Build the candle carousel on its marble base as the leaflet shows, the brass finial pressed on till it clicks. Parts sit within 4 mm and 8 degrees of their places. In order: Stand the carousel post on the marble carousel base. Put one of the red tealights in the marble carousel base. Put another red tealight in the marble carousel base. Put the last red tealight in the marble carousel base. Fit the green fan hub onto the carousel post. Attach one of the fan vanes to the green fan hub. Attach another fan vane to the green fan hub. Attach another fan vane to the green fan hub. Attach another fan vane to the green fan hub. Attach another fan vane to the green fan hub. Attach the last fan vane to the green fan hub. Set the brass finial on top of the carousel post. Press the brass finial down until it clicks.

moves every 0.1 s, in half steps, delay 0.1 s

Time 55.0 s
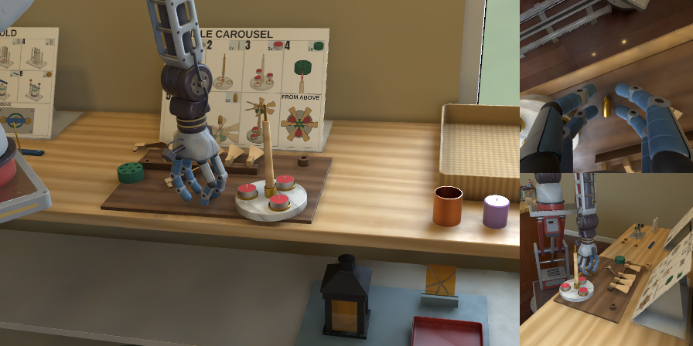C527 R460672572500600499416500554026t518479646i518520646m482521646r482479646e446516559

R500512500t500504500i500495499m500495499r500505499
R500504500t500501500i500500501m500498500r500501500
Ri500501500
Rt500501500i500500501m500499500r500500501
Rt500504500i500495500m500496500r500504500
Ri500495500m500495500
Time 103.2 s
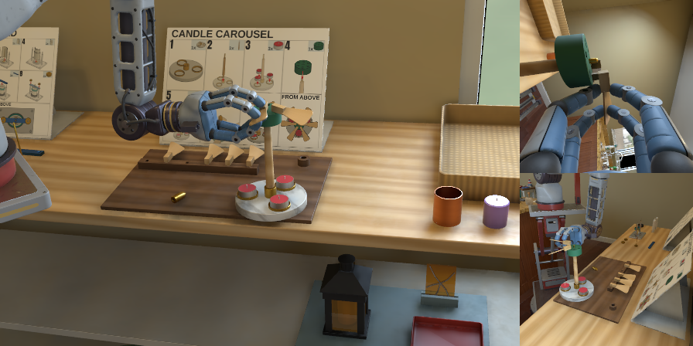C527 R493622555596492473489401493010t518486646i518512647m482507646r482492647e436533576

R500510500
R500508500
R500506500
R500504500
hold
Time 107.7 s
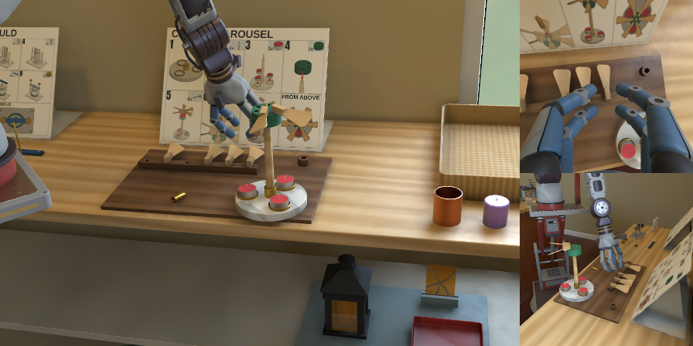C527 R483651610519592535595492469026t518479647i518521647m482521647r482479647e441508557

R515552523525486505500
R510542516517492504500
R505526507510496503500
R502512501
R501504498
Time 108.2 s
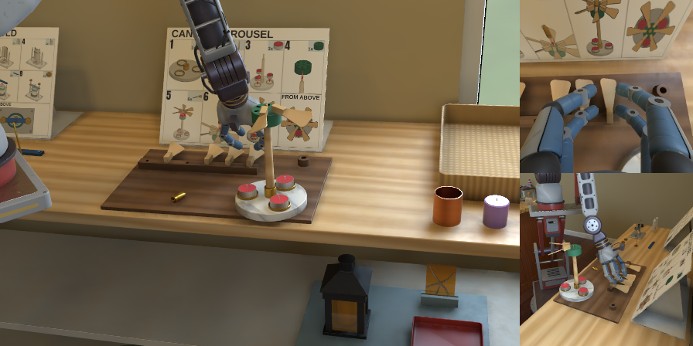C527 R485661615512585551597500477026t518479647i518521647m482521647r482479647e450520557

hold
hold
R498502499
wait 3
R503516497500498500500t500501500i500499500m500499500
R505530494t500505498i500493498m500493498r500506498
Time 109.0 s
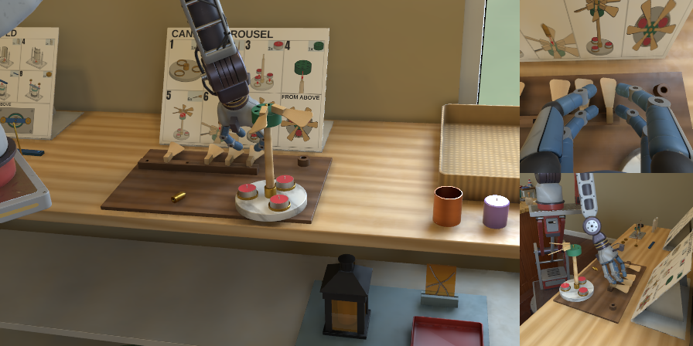C527 R485662615512585551598500478026t518479647i518521647m482521647r482479647e451522557

R505536494497498500500t500502500i500498500m500498500r500501500
R501528498t500502499i500497499m500497499r500503499
R500518500t500506498i500491497m500491497r500509497
Rt500501500i500499500m500499500r500501500
Rt500504499i500494498m500493498r500506498
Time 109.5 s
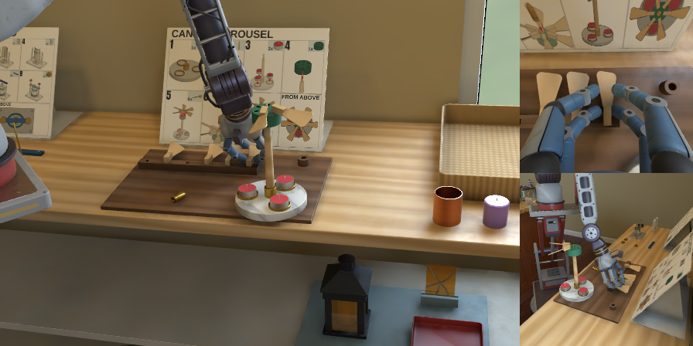C527 R486668614511586550598500479012t518485645i518513645m482513645r482486644e453527558

Rt500498502i500503502m500504502r500495502
Rt500501502i500499502
Rt500502501i500499502
Rt500505500i500496501
Rt500505500i500495500
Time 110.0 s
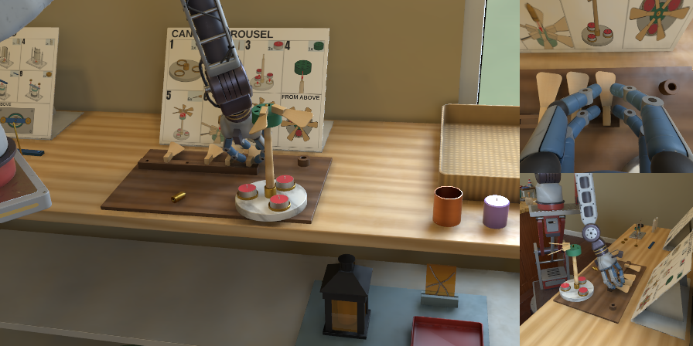C527 R486668614511586550598500479009t518487647i518512647m482517647r482482646e453527558

Rt500505500i500494500
Rt500505500i500494500
Rt500505500i500495500
Rt500503499i500496498m500495499r500504499
Rt500507496i500489494m500487496r500512496
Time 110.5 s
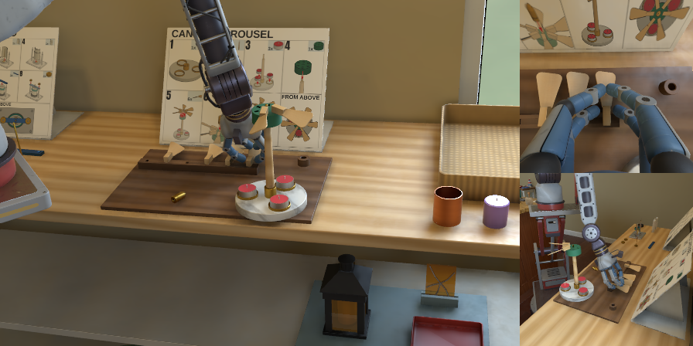C527 R486668614511586550598500479000t518493647i518507648m482517647r482482646e453527558

Rt500503499i500497499m500497500r500502500
Rt500502500i500498500m500502501r500502501
Rt500502499i500495498m500498499r500501500
Rt500503498m500496498r500502499
Rt500504498i500493497m500494498r500503499
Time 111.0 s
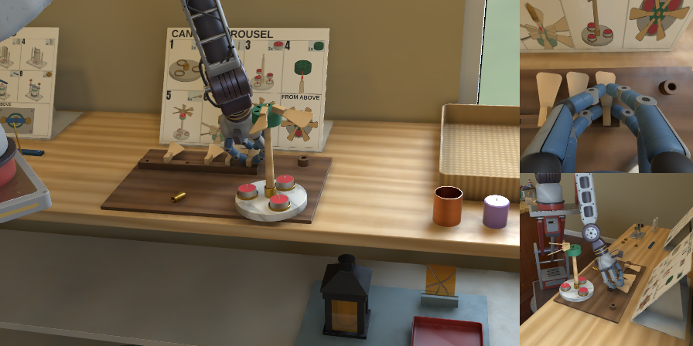C527 R486668614511586550598500479000t518493647i518506647m482513646r482487646e453527558

Rm500495499
R500498500
R500484500
R500466500
R503448497502500501500
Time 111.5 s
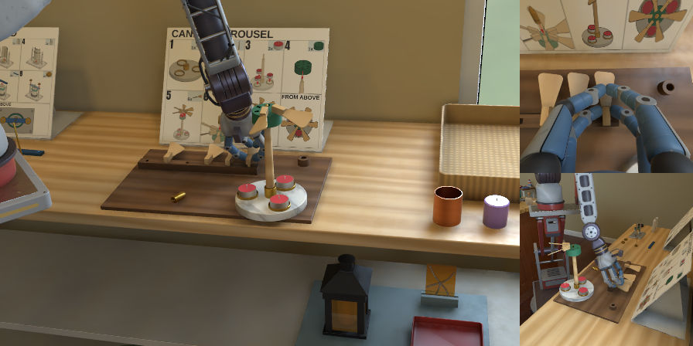C527 R486665614511586550598500479000t518494647i518506647m482512646r482487646e452524558

R505438491
R509422477503498503500i500494498
R514406465505494507500t500503499i500495498
R519396456507494511500t500503498
R519392453507494511500
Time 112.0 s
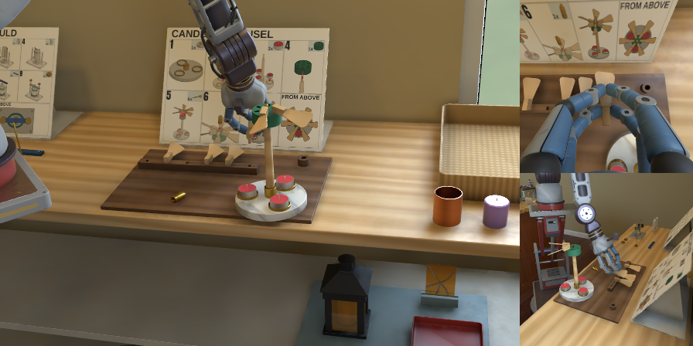C527 R489643608506584554598505482000t518493647i518506647m482512646r482487646e450507546

R520390452505494507500
R524392450503494505500
R530398444
R537408435
R537430426
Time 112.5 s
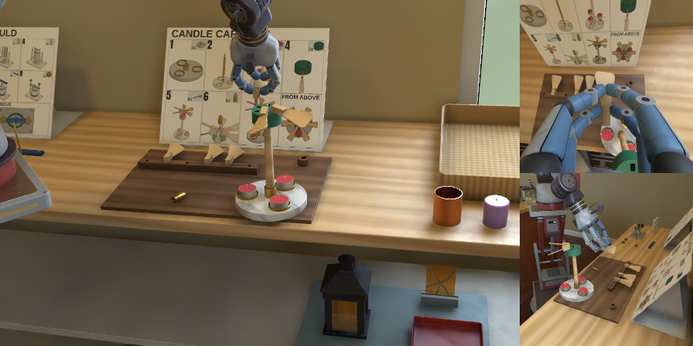C527 R494618595501583556598509485000t518493646i518506647m482512646r482487646e446492532

R531456424t500503499
R518490445
R508514472i500496498
R502520491
hold
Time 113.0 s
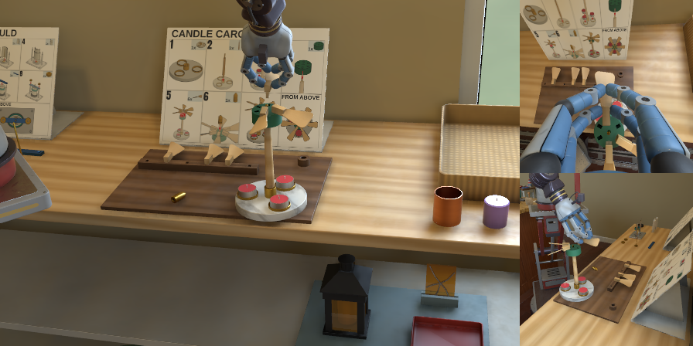C527 R500613581501583556598509485000t518493646i518506647m482512646r482487646e446487521

R500502500
hold
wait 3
R500504500t500502499
R500508497
R500510497
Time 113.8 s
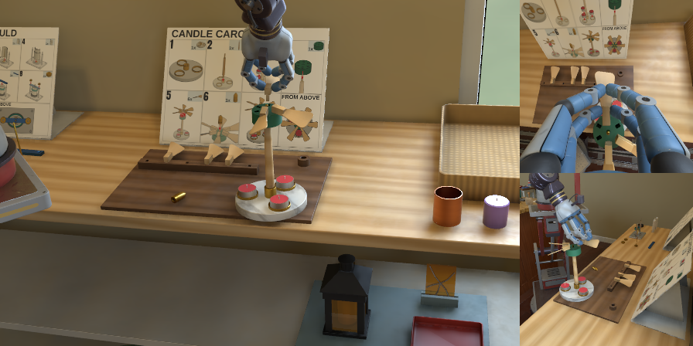C527 R500614581501583556598509485000t518493646i518506647m482512646r482487646e446488521

R498510496
R500508497
R500506500
R500504500
R500504500t500502498
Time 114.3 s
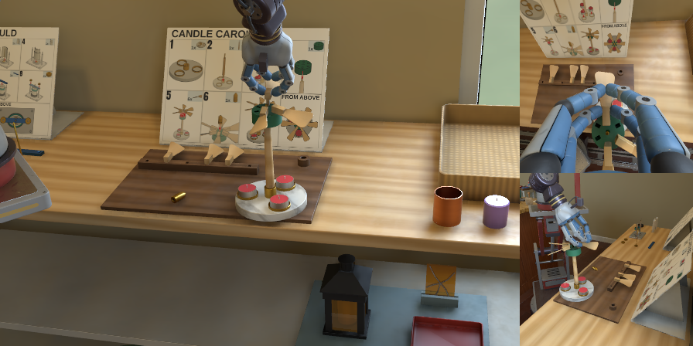C527 R500616581501583556598509485000t518493646i518506647m482512646r482487646e447489522

R500504500
R500504500
R500504500
R500506500t500503499i500497498
R500508500
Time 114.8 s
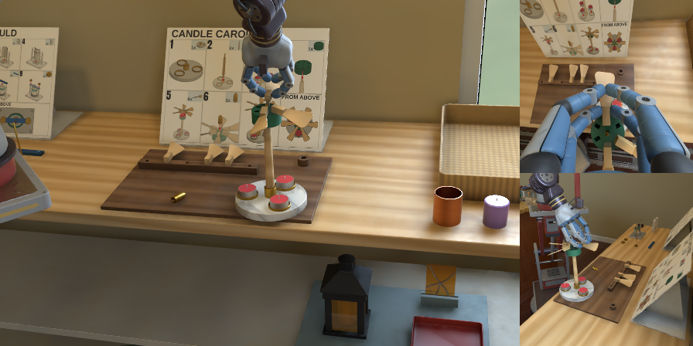C527 R500617581501583556598509485000t518492646i518505646m482512646r482487646e448489522

R500510500
R500510500
R500508500
R500506500
R500504500
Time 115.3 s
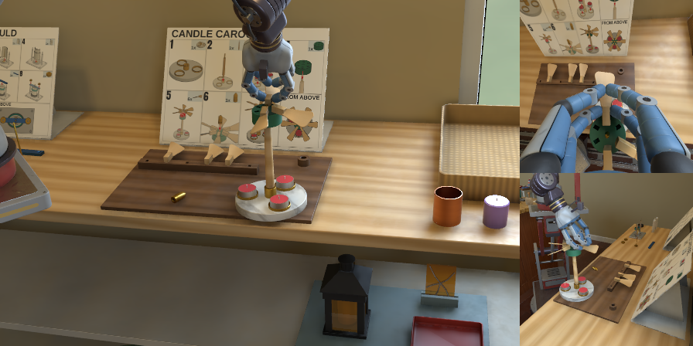C527 R500619581501583556598509485000t518493646i518506646m482512646r482487646e449491522

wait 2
Rt500502499i500497499
Rt500498500i500501500m500499499r500501500
Rt500492501i500509501m500502500r500499500
Rt500489501i500513501m500505501r500497501
hold
Rt500496500i500506500
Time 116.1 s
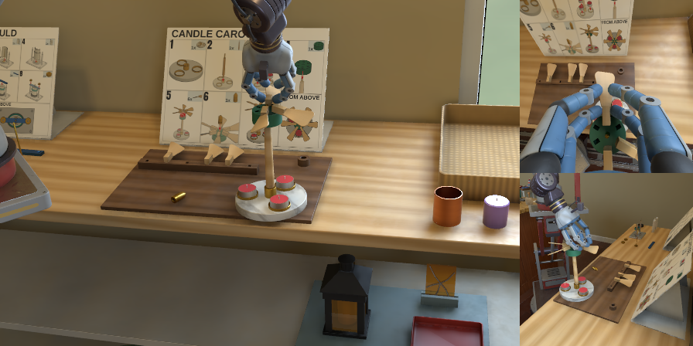C527 R500619581501583556598509485015t518484647i518515647m482515647r482485647e449491523

Ri500501500r500499500
Rt500501500
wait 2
R500498500
R500484500t500501500i500499500
R498466499t500499500i500501500m500502500r500498500
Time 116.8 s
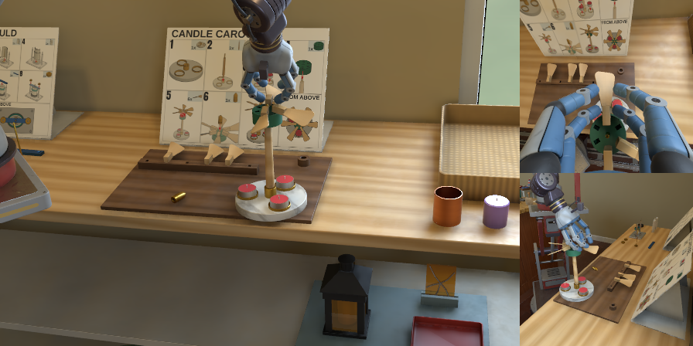C527 R500618581501583556598509485019t518483647i518517647m482516647r482483647e449490522

R491450498t500496500i500504500m500505500r500496500
R480448504r500496500
R455468535
R432496568i500501500
R419518586
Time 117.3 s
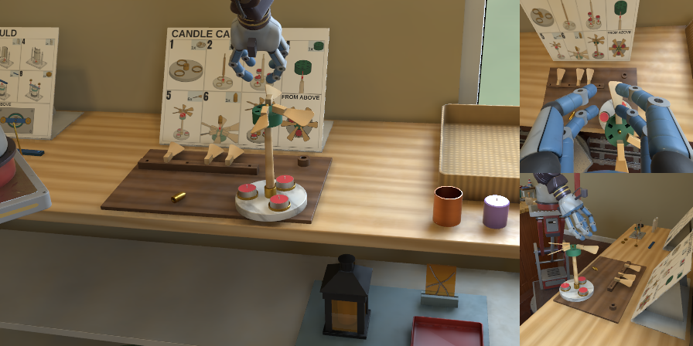C527 R493609585501583556598509485026t518479647i518521647m482521647r482479647e441484521

R423530587
R438556579498502499500
R454580569498504496500
R470600556498504496500
R479610546497504495500
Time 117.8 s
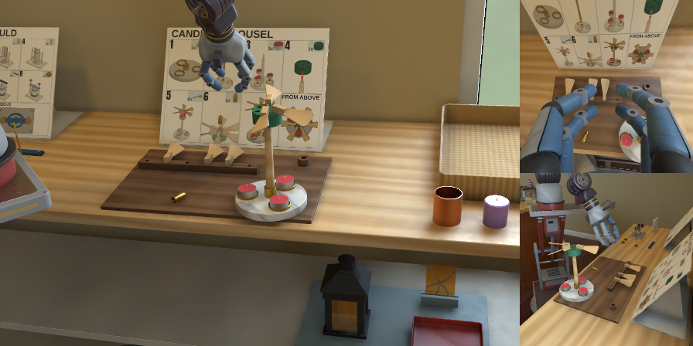C527 R476626607503584555598507483026t518479647i518521647m482521647r482479647e438492541

R488616539498506493500
R487614536497506492500
R491608532497506495500
R491596529497504495500
R496572520
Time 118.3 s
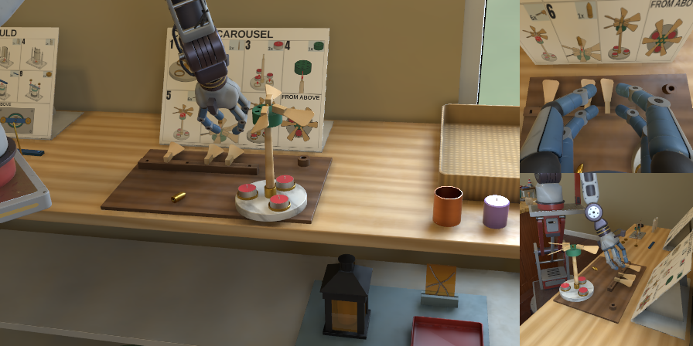C527 R474654616510585552598502479026t518479647i518521647m482521647r482479647e444513559

R497546513500502497500
R500522506
R499510504
hold
hold
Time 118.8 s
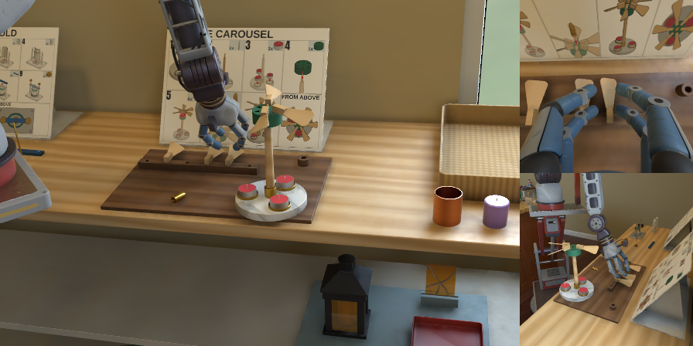C527 R473661618512585551597500478026t518479647i518521647m482521647r482479647e445519562

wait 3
R504514495t500503500i500497500m500497500r500503500
R506528492500498500500t500504499i500494498m500493498r500506498
R505534494t500501500i500498500m500498500r500502500
R504528498t500501500i500497499m500497499r500503499
R501518498t500506498i500491497m500491497r500508497
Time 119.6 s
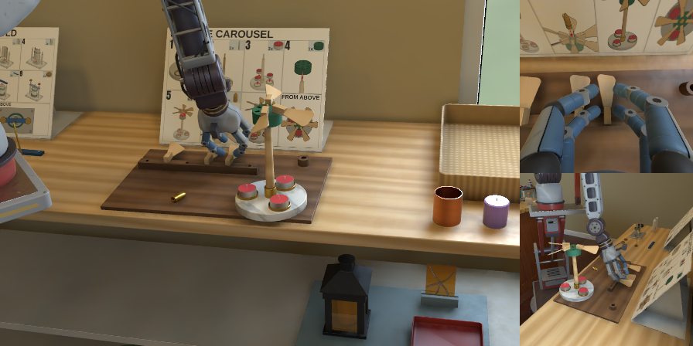C527 R474666617511585552598500479020t518481646i518518646m482517646r482483646e447524563

Rt500501500i500501500m500501500r500499500
Rt500499501i500503501
Rt500498502i500503502m500504502r500496502
Rt500504501i500497501r500498501
Rt500505500m500501500
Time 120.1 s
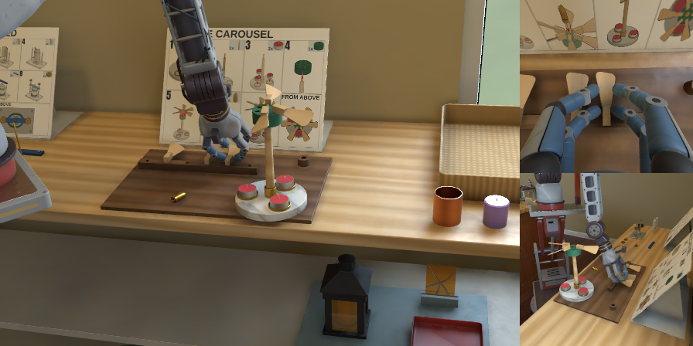C527 R474668617511585552598500479018t518483647i518517646m482517647r482482646e448525563

Rt500506500i500495500
Rt500506500i500495500
Rt500506500i500495500
R500502500t500506500i500495500
Ri500495500
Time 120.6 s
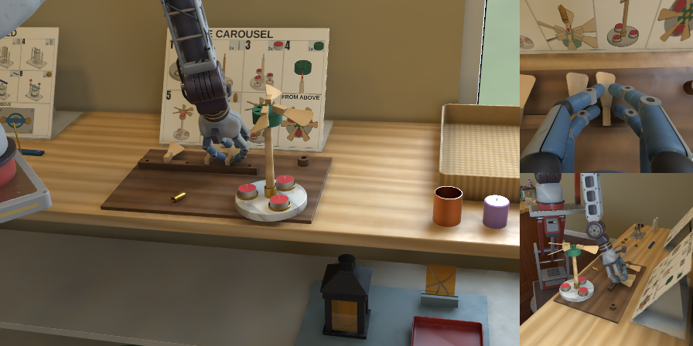C527 R474668617511585552598500479002t518492647i518510647m482518646r482482646e447525563

Rt500502499i500498499m500498500r500502500
Rt500506497i500491496m500491498r500510498
Rt500502499i500496499m500498500r500503500
Rt500501500m500497501r500504501
Rt500502499i500497499m500499500r500501500
